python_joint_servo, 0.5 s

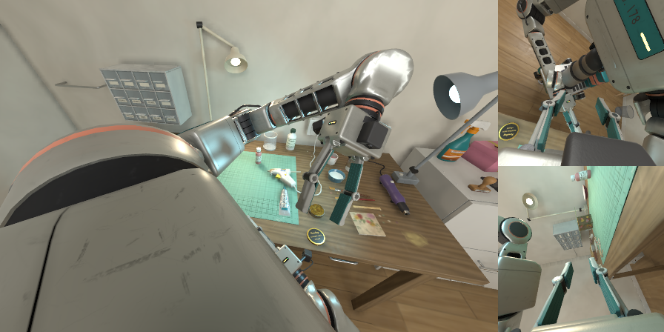R joints 39 6 -90 101 -134 4 -103, 263 302 122, -6 100 0, 0 0 -100, 38. L joints 78 35 -52 111 -100 141 100, 325 147 346, -64 -28 -72, -72 53 44, 70. Torso joints 260. Camera 107 70 605, 43 63 -64, 83 -56 0
right.servo_j([0.676, 0.110, -1.568, 1.757, -2.337, 0.078, -1.795])
right.gripper.move(0.038)
left.servo_j([1.358, 0.618, -0.904, 1.933, -1.739, 2.465, 1.739])
left.gripper.move(0.070)
torso.move(0.260)

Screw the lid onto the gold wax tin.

left.servo_j([1.333, 0.672, -1.105, 1.945, -2.091, 2.284, 1.860])
left.gripper.move(0.081)
